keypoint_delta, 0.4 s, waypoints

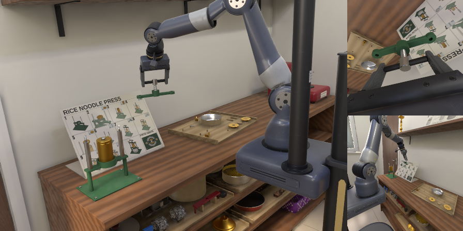R -98 258 1347, -11 92 38, -96 0 -27, 90. Base. Camera 597, -2 29 96, 100 7 0

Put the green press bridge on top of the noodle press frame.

R414499385458501510498501468 B500500500
